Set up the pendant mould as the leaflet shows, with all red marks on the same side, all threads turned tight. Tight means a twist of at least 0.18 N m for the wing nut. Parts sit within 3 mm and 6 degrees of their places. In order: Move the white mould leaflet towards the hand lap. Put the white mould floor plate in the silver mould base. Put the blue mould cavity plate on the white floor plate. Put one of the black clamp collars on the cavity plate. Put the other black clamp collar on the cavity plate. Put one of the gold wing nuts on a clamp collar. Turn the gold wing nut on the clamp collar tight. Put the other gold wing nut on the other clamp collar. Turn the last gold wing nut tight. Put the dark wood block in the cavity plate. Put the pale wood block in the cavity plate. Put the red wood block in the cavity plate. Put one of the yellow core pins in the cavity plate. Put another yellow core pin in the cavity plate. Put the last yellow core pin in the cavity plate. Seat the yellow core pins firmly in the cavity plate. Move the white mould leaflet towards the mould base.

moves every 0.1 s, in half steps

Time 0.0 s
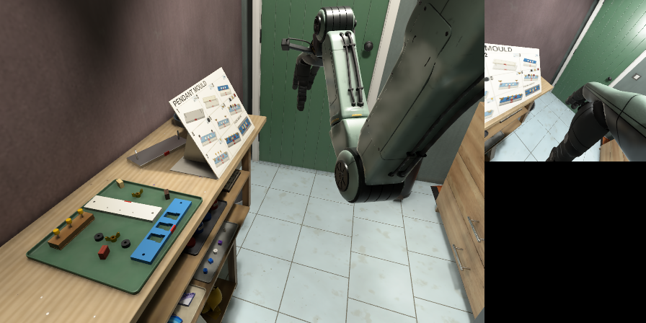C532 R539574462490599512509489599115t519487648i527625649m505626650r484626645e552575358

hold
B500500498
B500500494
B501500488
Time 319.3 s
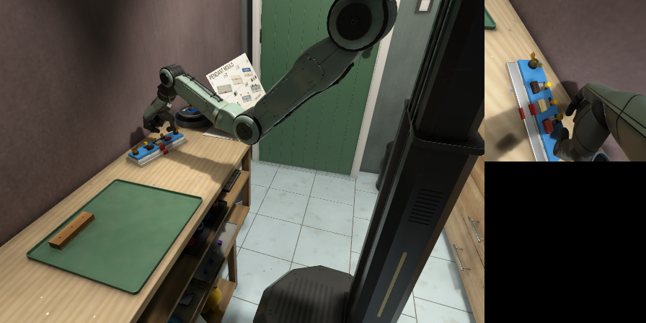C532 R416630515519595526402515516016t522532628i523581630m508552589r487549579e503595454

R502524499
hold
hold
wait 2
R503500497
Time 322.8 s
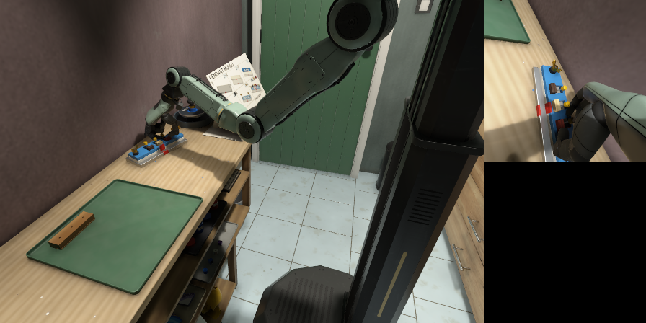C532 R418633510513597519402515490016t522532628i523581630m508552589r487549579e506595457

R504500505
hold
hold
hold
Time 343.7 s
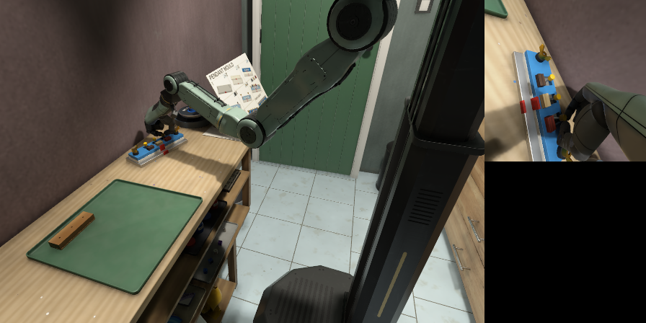C532 R415633517513593534401511507000t522545628i525567630m508552590r487549580e506597453

hold
hold
hold
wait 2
R501500497
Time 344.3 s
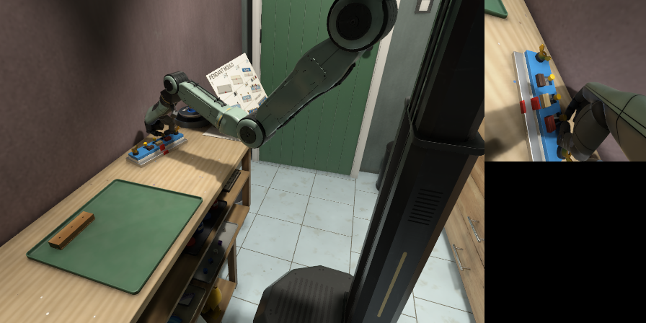C532 R415633517513593534401511507000t522545628i525567630m508552590r487549580e506597453

hold
R501500497
R501500497
hold
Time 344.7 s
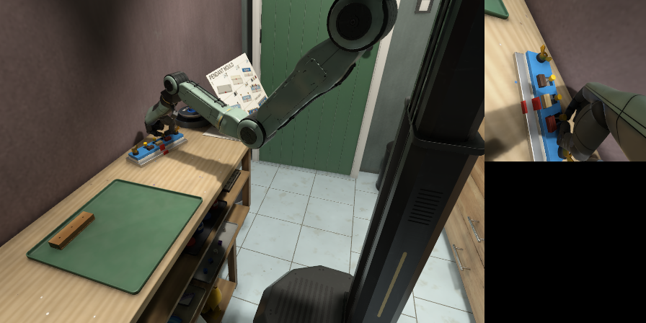C532 R416633517513593534401511507000t522545628i525567630m508552590r487549580e506598453

R499500498
hold
hold
hold
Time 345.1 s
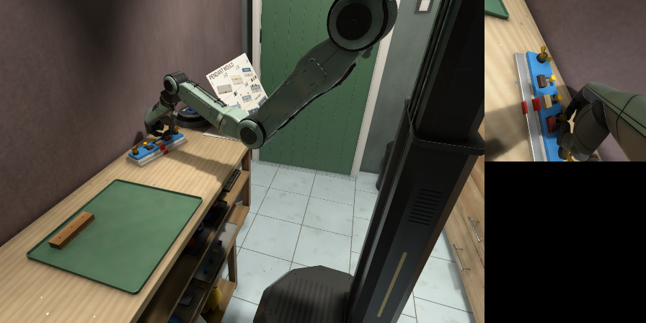C532 R415633516513593534401511507000t522545628i525567630m508552590r487549580e506598452

R499498504
R497494505
R496476495500502500500
R493460479500504500500
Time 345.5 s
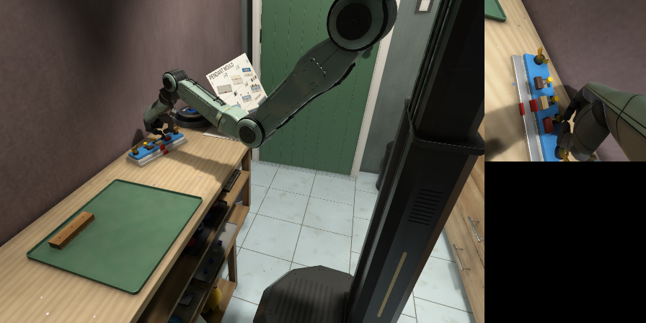C532 R415630516513593533401511508000t522545628i525567630m508552590r487549580e506597453

R484468459502508499500
R481488443502510499500
R478500434503510501500
R476500434504510501500
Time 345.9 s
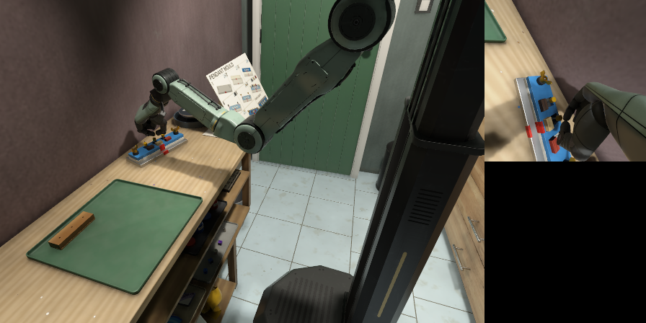C532 R411627503515593534402510515000t522545628i525567630m508552590r487549580e504598447

R478500434504510499500
R479500437502510499500
R484512453501508502500
R489524472501504502500
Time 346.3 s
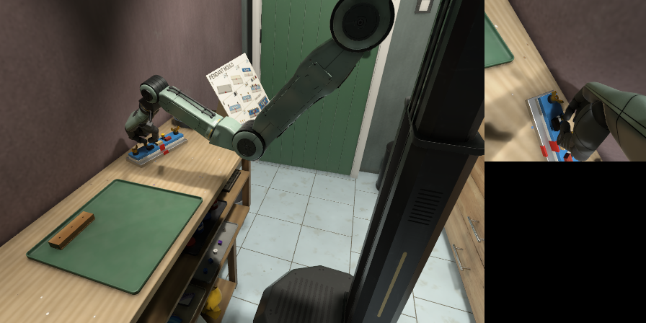C532 R407629491517592535403509522000t522545628i525567630m508552590r487549580e502600439

R496522489500502500500
R499512498
R500502506500500500500
R499500511
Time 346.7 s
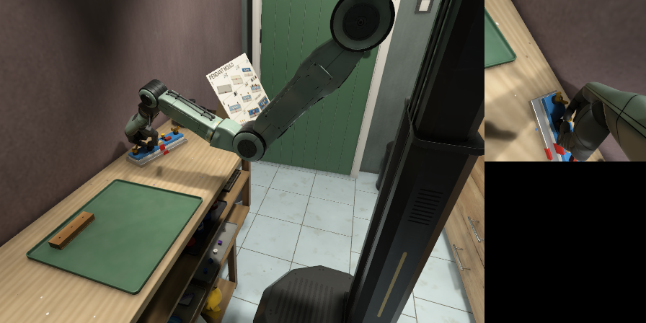C532 R406631491517592535403510523000t522545628i525567630m508552590r487549580e503600439

R498500513
R498500513
hold
hold
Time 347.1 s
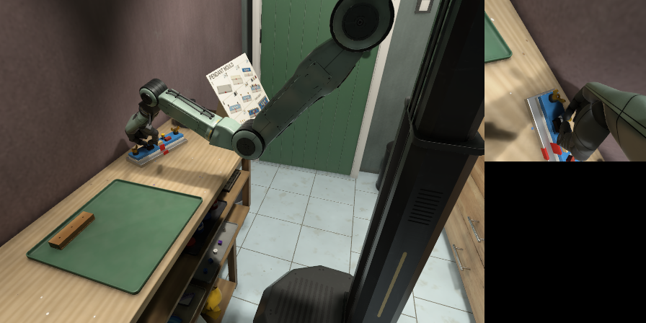C532 R406631493517592535403510522000t522545628i525567630m508552590r487549580e502599440

R499498496
R501494496
R499484503499500498500
R496478512501498496500
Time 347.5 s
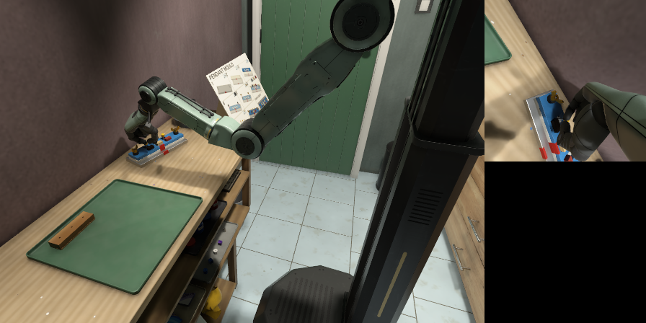C532 R406629494518592535403511522000t522545628i525567630m508552590r487549580e501599440

R491484524501498496500
R489496531500498494500
R487500532502498493500
R490502527500498494500
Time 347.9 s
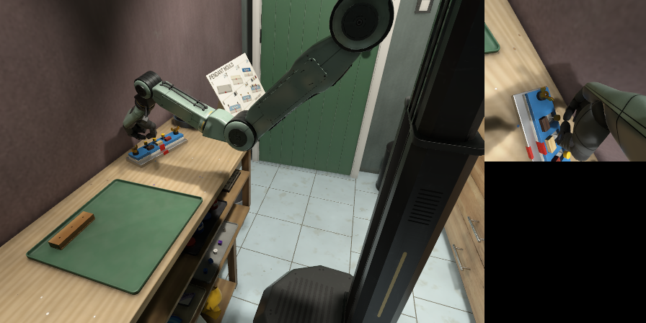C532 R403628500522591536403515521000t522545628i525567630m508552590r487549580e497594444

R495500516
hold
hold
hold
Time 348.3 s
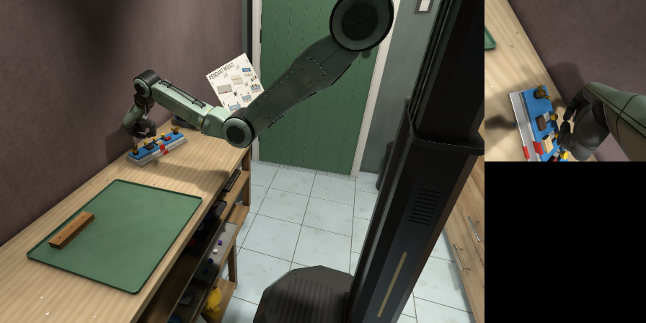C532 R403628501523591535403516520000t522545628i525567630m508552590r487549580e495592445

hold
hold
hold
R500512500502500499500
R500524500
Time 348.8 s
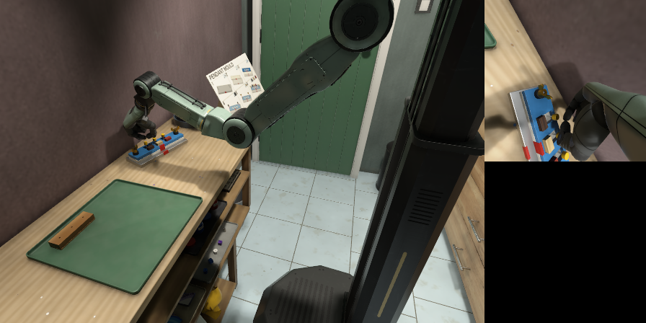C532 R403629501523590536403516520000t522545628i525567630m508552590r487549580e495593445

R500526500
R499518498
R501512496
R501506491
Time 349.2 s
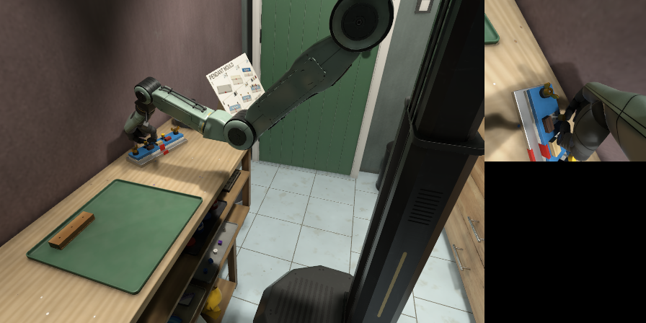C532 R403633501523590536403516520000t522545628i525567630m508552590r487549580e496594444

R503502491
R501500491
R500500494
R501500496
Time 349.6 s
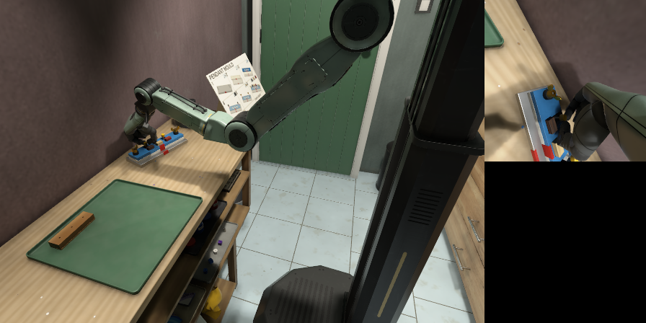C532 R403633499523590536403516520000t522545628i525567630m508552590r487549580e497594443

hold
hold
hold
hold
R499498504
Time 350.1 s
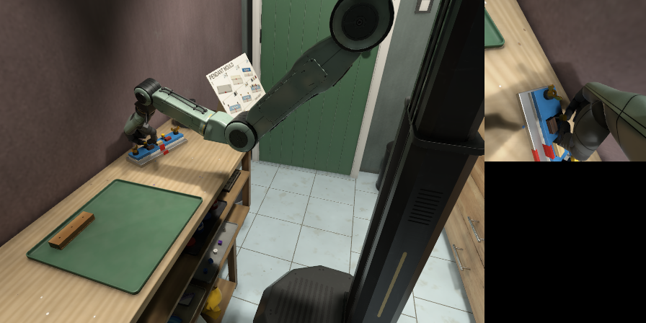C532 R404633499523590536403516520000t522545628i525567630m508552590r487549580e497595443

R499496509
R498490507
R499484503
R500488500
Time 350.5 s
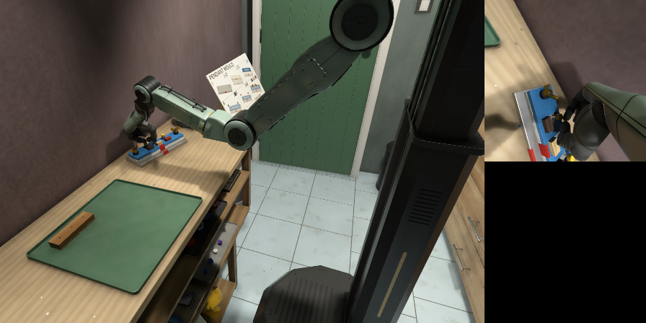C532 R403631500523590536403516520000t522545628i525567630m508552590r487549580e496594444

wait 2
R500500500
R500498500t500498500i499503500
R500486500t500497500i499504500
R501472504497500503500t500498500i500502500
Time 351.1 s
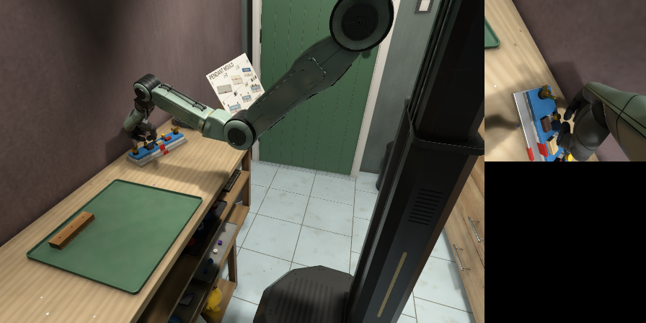C532 R403630500523590536403516520000t522543628i524570630m508552590r487549580e496593444

R508464523484500509500t500496500i500504500
R513464546472500518500t500493500i499506500
R518472561463502523500t500490500i499509500
R521478565460504526500t500492501i499508500
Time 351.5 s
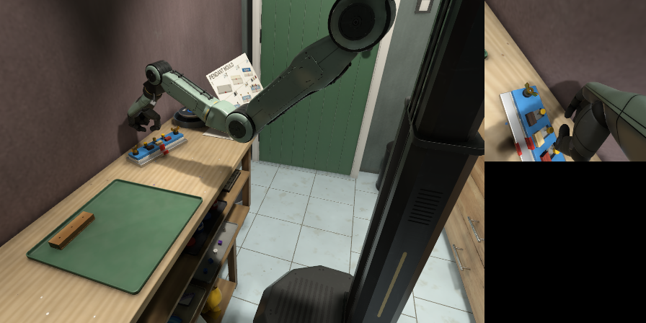C532 R405623508512597519402508518009t522536628i524576630m508552590r487549580e498591454

R517482551467504521500t500495500
R512488536476502516500
R506494517488502508500
hold
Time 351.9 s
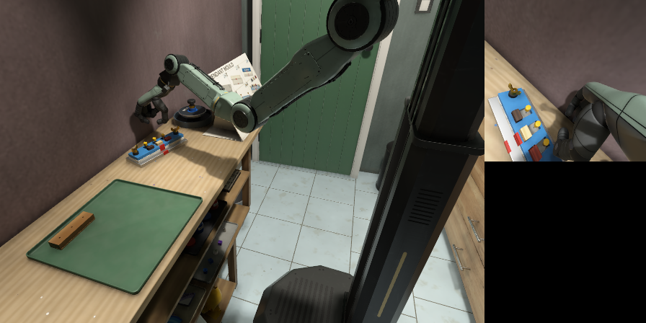C532 R407620515500600500402500519016t522532628i523581630m508552590r487549580e502589462

hold
R500500500
hold
hold
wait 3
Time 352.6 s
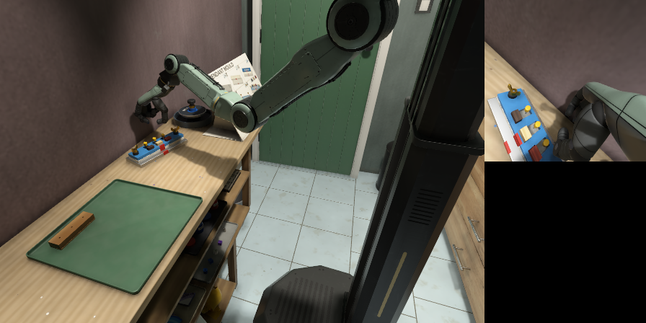C532 R407620515500600500402500520016t522531628i523581630m508552590r487549580e502589462

R510504492509500497500t500503500i500497500
R522510484518502492500t500505500i500495500
R524516477522502489500
R524514477523502488500i501495500
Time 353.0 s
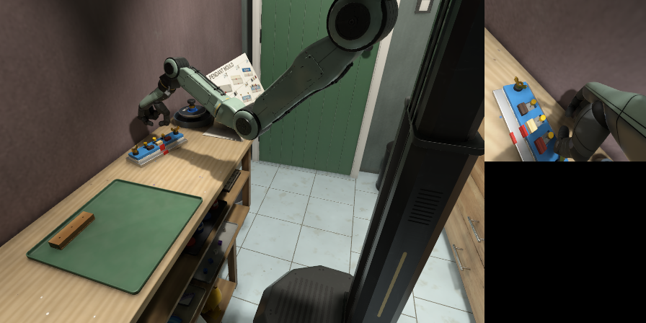C532 R411622513505599511402503521010t522535628i523577630m508552590r487549580e504594457

R525514479523502488500i501495500
R525516481523502488500t500501500i501495500
R523518482522502489500t500502500i500495500
R522522484518504492500t500503500i500495500
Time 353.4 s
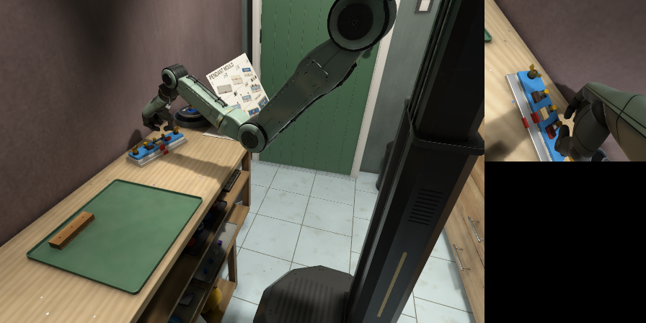C532 R417625509513595528403507523005t522537628i524571630m508552590r487549580e507600448

R513526489513502494500t500503500
R506528494507500496500t500503500
R503522497503500497500t500504500
R500512500t500504500
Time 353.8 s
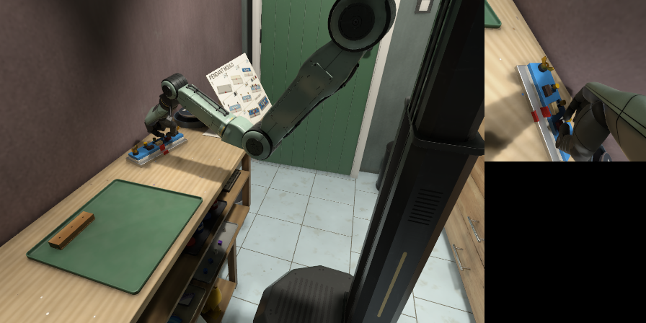C532 R419631508517592534404508525000t522541629i524568630m508552590r487549580e510603445

R499502504t500499500
R499498509t500501499i500497499m500500498r500500499
R497498511t500501500i500499500m499500500r500500499
R499500509
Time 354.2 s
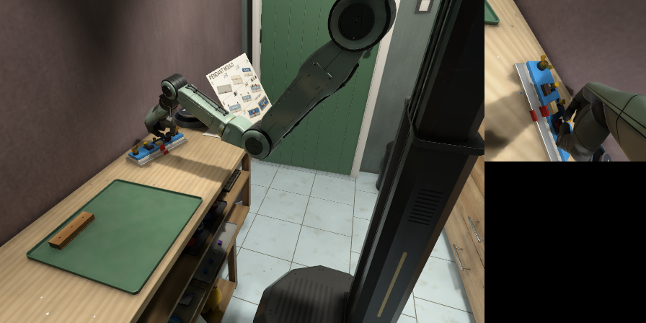C532 R419631509517592534403508525000t522543628i525566630m508552589r487549579e509602445

R500502506t500504499i500498499m500500499r500500499
R499500504t499500500i500501500m500501500r500500501
R499500504t500501501
R499500503t500500501m500500501r500500501
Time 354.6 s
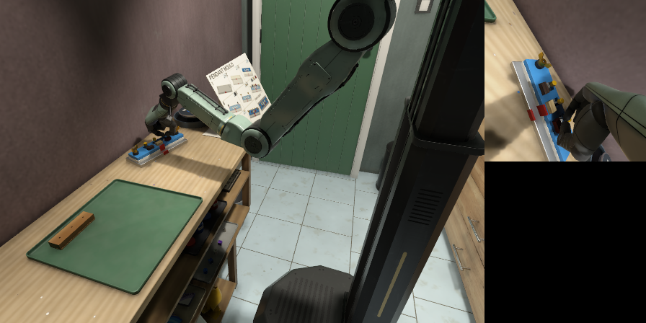C532 R419631511517592534404508525000t522545628i525567630m508553589r487548580e509602446

hold
hold
R501498496
R500494494
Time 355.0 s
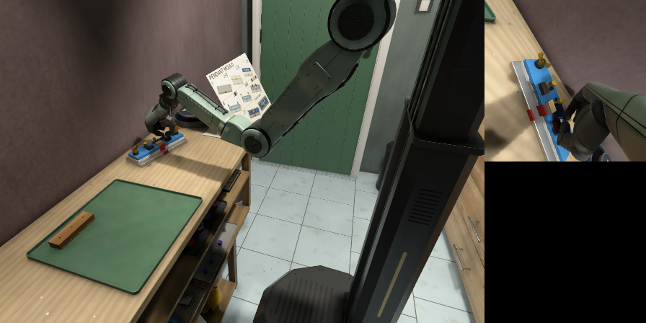C532 R419631511517592534403508525000t522545629i525568630m508552589r487549580e509602446

R496482489
R490474482
R479480469
R471492457
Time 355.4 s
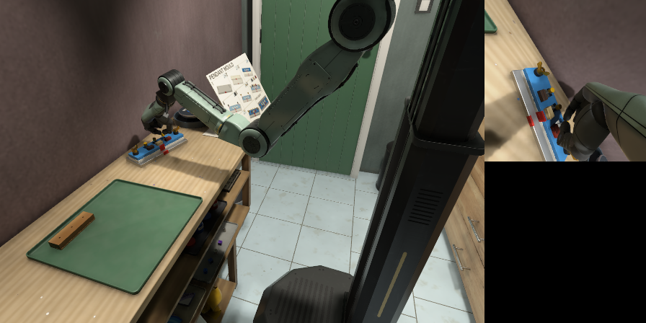C532 R416627506517592534404508525000t522545629i525568630m508552589r487549580e507601445

R467498450
R469498449
R469500451
R471506457
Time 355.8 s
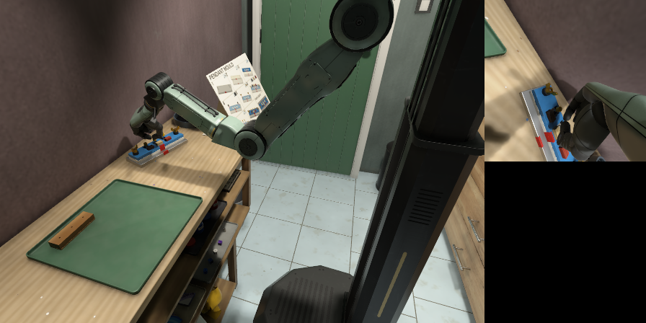C532 R409627495517592535404508525000t522545629i525568630m508552589r487549580e503600440

R479516469
R491524484
R498520494
R500510500
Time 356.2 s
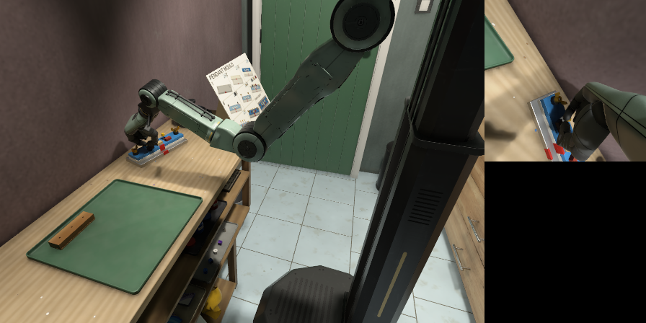C532 R406631491517592534404509525000t522545629i525568630m508552589r487549580e503600438

R499504504
R499502509
R499500509
R501500508
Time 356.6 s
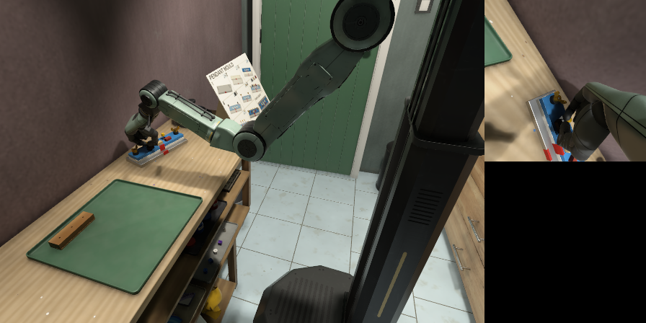C532 R406631492517592534404508525000t522545629i525568630m508552589r487549580e503600439

R500500506
R499498504
hold
R501500502
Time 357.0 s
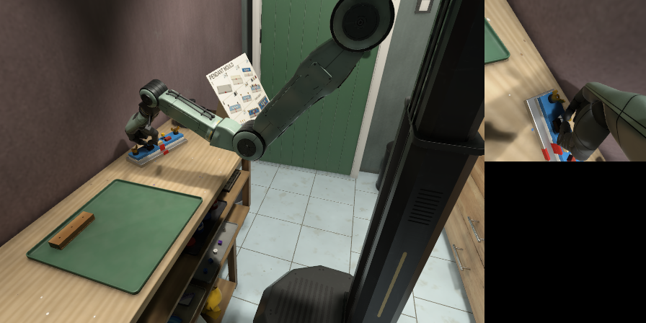C532 R406631493517592534404508525000t522545629i525568630m508552589r487549580e502600439

hold
hold
R499498498
R499494496
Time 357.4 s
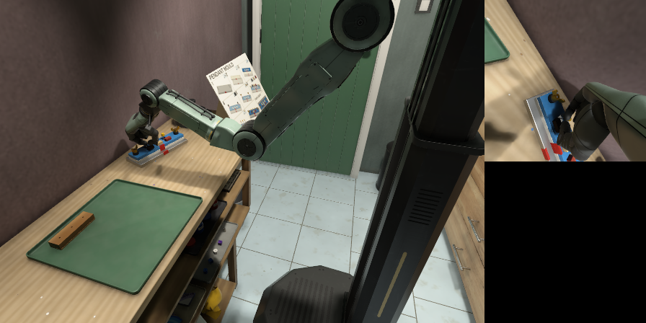C532 R406631493517592534404508525000t522545629i525568630m508552589r487549580e502600439

R499484503
R496478512501498496500
R491484524500496494500
R487494532499494492500
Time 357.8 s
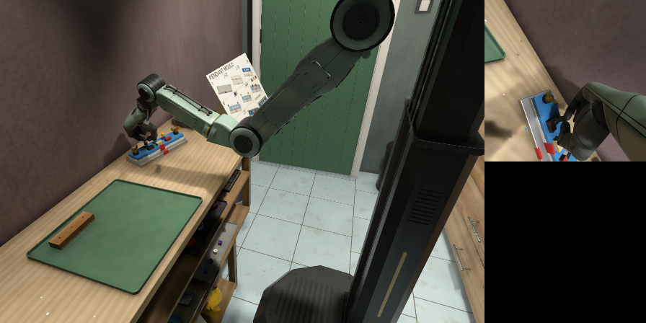C532 R405627496518592535403511523000t522545629i525568630m508552589r487549580e500597441

R489502531499494492500
R490502527500496494500
R494500515501498496500
hold
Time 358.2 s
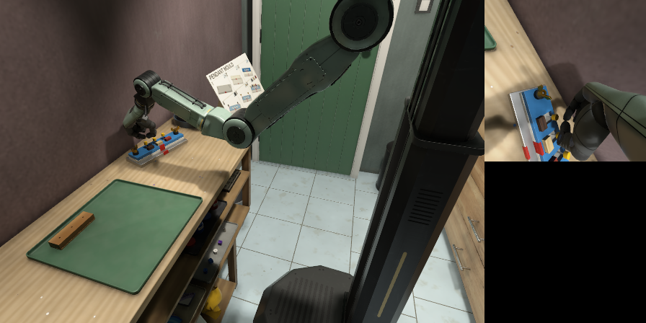C532 R403628501523591535403516520000t522545629i525568630m508552589r487549580e495593445

hold
R500500500
hold
hold
hold
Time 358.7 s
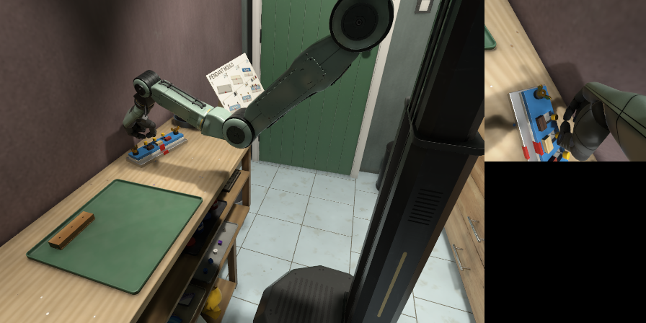C532 R403628501522591536403516520000t522545629i525568630m508552589r487549580e495593445

R500512500
R500524500
R500524500
R500518500
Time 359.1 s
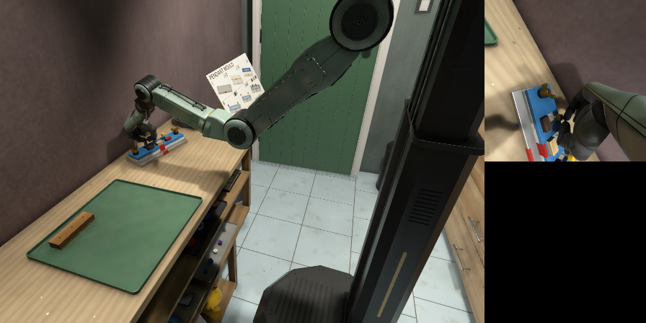C532 R403632501523591536403516520000t522545629i525568630m508552589r487549580e496593445

R501510496
R502506493
R502502493
hold
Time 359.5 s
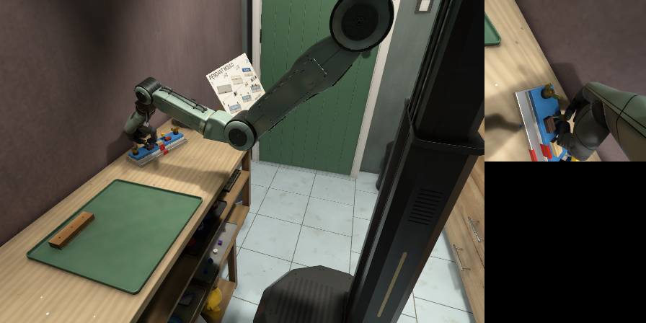C532 R403633500522591536403516520000t522545629i525568630m508552589r487549580e497594444

R501500497
R499500498
hold
hold
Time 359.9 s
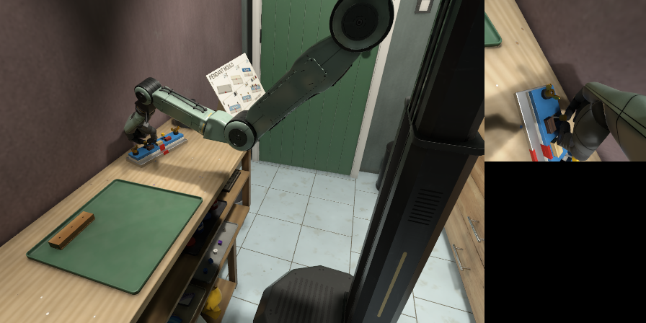C532 R403633500522591536403516520000t522545629i525568630m508552589r487549580e497594444

hold
hold
hold
R501500497
R503500497
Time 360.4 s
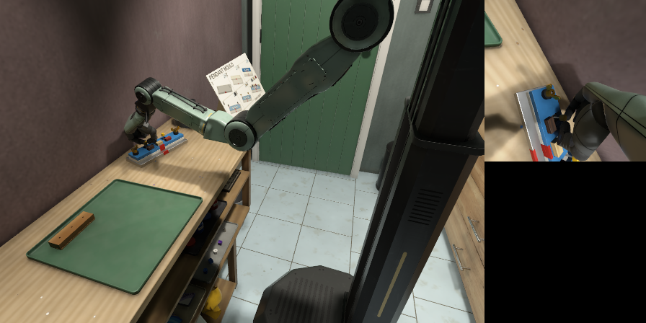C532 R403633500522591536403516520000t522545629i525568630m508552589r487549580e497594444

R503500497
R501500497
hold
hold
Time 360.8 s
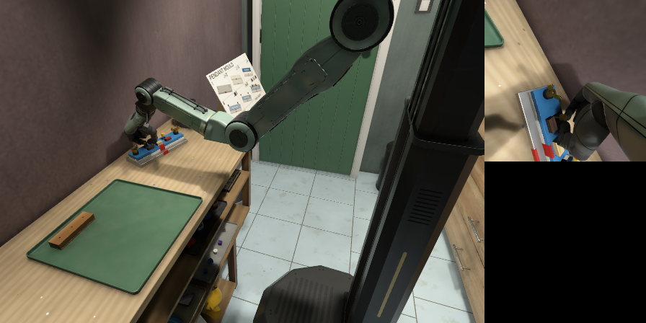C532 R404633499522591536403516520000t522545629i525568630m508552589r487549580e497595443

hold
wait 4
R499498504
R500494506
R503478509500498500500
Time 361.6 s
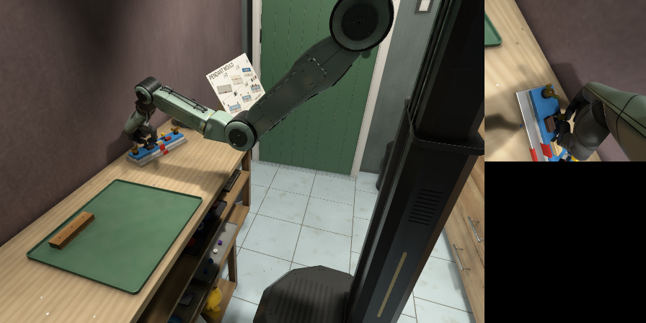C532 R404632500522591536403516520000t522545629i525568630m508552589r487549580e497594444

R510464518501496502500
R525472538497492503500
R538488557495490504500
R543498566496488506500
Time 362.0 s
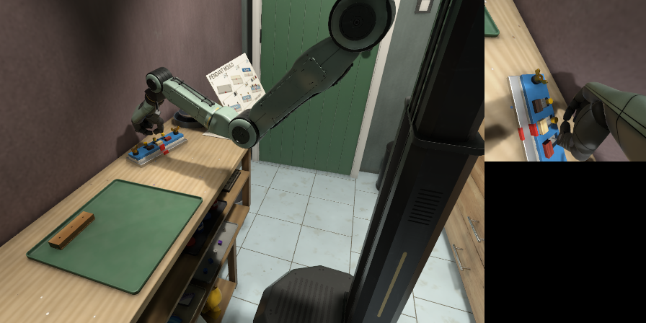C532 R409627510517592535402514513000t522545629i525568630m508552589r487549580e500595449

R540502565496488506500
R531514549495492504500
R520526527496494501500
R508526512
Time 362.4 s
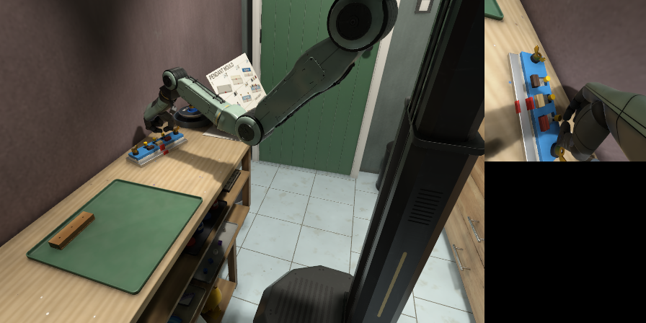C532 R415631519513593533401512507000t522545629i525568630m508552589r487549580e505596454

R501518502
R501512496
R502508493
R502502493
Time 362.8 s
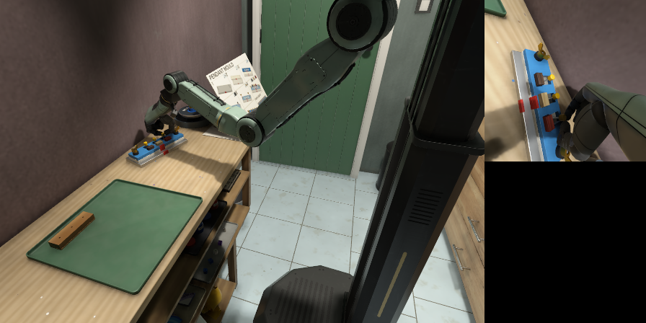C532 R415633518513593533401512507000t522545629i525568630m508552589r487549580e506597454

R502498493
hold
hold
hold
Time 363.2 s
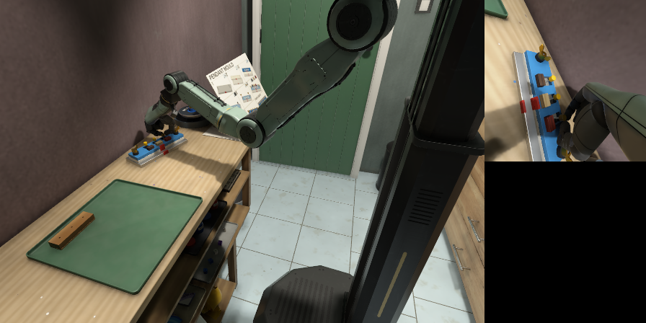C532 R415633517513593534401512507000t522545629i525568630m508552589r487549580e506597453

hold
R500500500
hold
hold
hold
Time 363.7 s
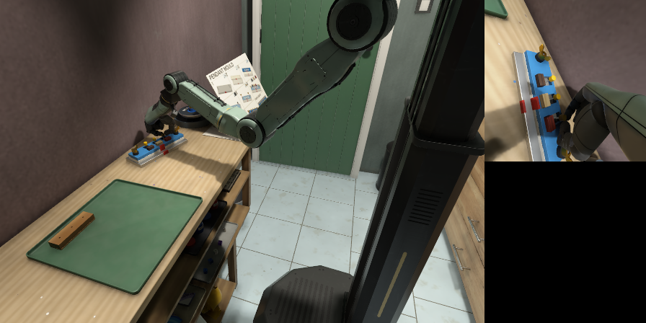C532 R415633517513593534401512507000t522545629i525568630m508552589r487549580e506597453

R499500498
hold
hold
hold
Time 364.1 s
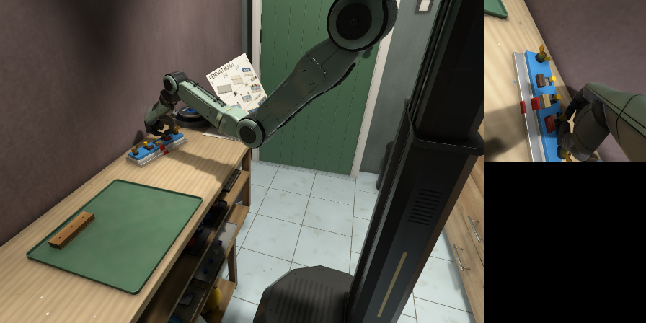C532 R415633517513593534401512507000t522545629i525568630m508552589r487549580e506597453

hold
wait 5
R501500497
hold
hold
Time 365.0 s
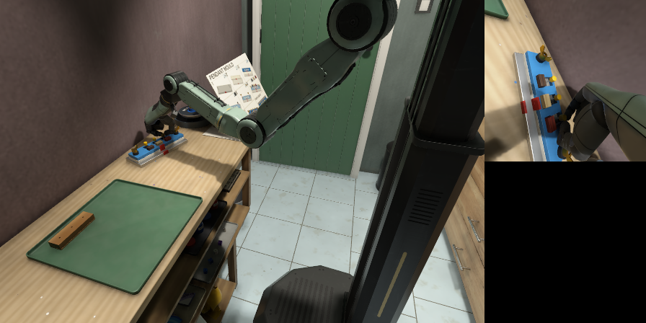C532 R416633517513593534401512507000t522545629i525568630m508552589r487549580e506597453

hold
hold
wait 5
R501500504
R500500506
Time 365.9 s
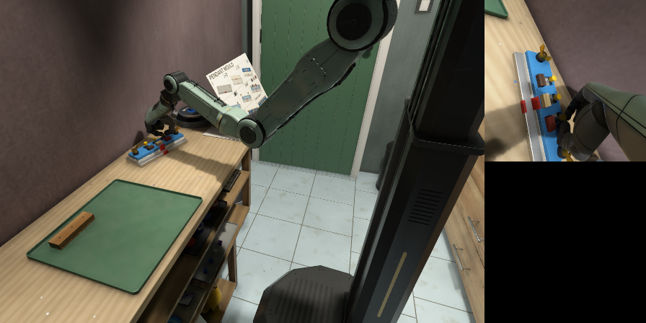C532 R416633517513593534401512507000t522545629i525568630m508552589r487549580e506597453

R500500506
hold
hold
hold
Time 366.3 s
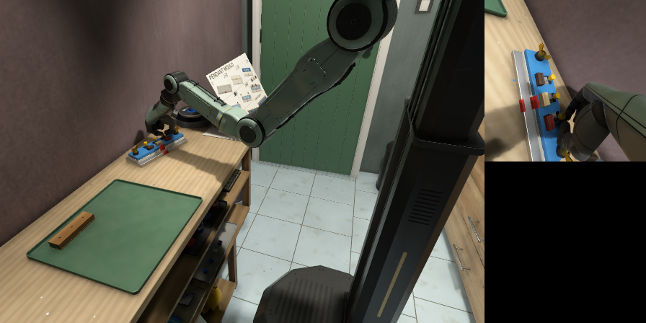C532 R416633518513593534401512507000t522545629i525568630m508552589r487549580e506597453

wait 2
R500494500
R500488500
R500482500
R500478500
